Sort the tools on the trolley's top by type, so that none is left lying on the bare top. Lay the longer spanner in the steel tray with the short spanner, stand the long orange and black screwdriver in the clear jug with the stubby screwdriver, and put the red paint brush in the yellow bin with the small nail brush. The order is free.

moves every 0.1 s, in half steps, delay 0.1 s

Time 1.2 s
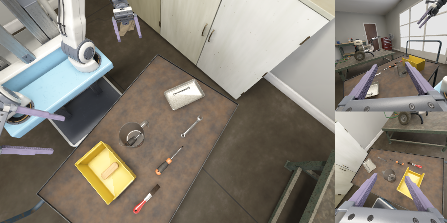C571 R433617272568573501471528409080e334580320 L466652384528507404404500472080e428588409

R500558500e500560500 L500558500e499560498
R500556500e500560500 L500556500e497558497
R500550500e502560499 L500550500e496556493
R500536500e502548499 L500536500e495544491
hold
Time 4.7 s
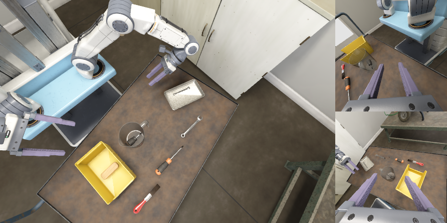C571 R433629272568573501471528409080e334593320 L486685352429561466478526594042e465613376

L531520469504550486500
L531522469504550486500
L531520469503550485500
L531520469504550486500
L530520470503548487500
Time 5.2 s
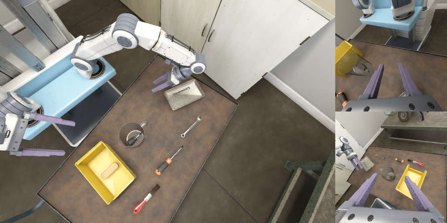C571 R433629272568573501471528409080e334593320 L493689345428569495516524596042e471621363

L522516476501536492500
L514510486501522494500
hold
hold
hold
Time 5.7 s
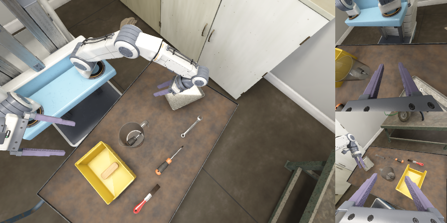C571 R433629272568573501471528409080e334593320 L496691342431572507532522592042e472624358

hold
L511504491500514497500
L522508482502530493500
L529514473504544492500
L534518469504550492500
L536520468502550490500
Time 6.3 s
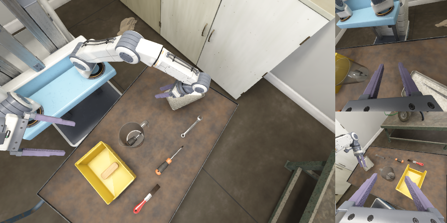C571 R433629272568573501471528409080e334593320 L500693339436574520549520585042e474628352

L536520468502552490500
L537518466502552490500
L537518466504552492500
L539518465504552492500
L539518465504552492500
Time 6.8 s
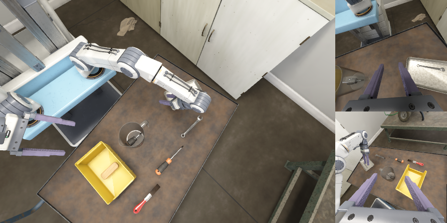C571 R433629272568573501471528409080e334593320 L507696333451577541576515564042e474636342

L537518464504552492500
L539520465505552491500
L539518465506552492500
L540518464506552492500
L540518461505552493500
